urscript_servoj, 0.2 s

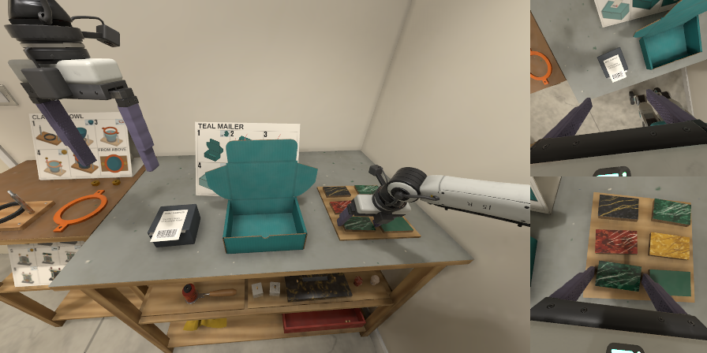R joints 96 42 -116 87 -101 53 46, 606 -247 26, 37 3 -93, 10 -99 1, 112. L joints -27 130 46 93 -54 99 -150, 419 335 333, 0 0 -100, 0 -100 0, 128. Torso joints 389. Base. Head 8 36. Camera 157 12 514, 80 11 -59, 13 -99 0
servoj([1.6808, 0.7289, -2.0172, 1.5257, -1.7603, 0.9212, 0.8004]) # right
rq_move(32) # right
servoj([-0.4698, 2.2636, 0.8084, 1.6218, -0.9456, 1.7255, -2.6105]) # left
rq_move(0) # left
set_torso([0.389])
set_base([0.000, 0.000, 0.0000])
set_head([0.1352, 0.6252])

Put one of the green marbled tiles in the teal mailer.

servoj([1.6804, 0.7285, -2.0172, 1.5245, -1.7596, 0.9213, 0.7995]) # right
rq_move(80) # right
set_base([0.000, 0.000, 0.0002])
